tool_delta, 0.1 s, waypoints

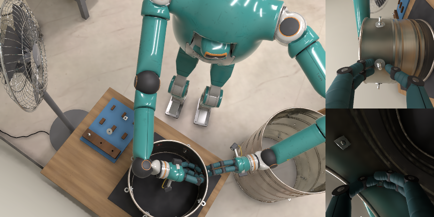R 189 1123 171, 91 40 -5, -29 74 61, 0, tips 0 -11 130, 12 -3 127, -12 15 132. L 215 1118 184, -98 1 -22, 1 100 -2, 23, tips 0 20 145, 12 -20 147, -12 -19 147. Base. Camera 1253, 4 93 36, 100 -4 0

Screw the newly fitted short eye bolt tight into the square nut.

R500500501499500501501t500516489i500496496m500481489 L500502500500499446498t500498500i500502500m500502500 B500500500
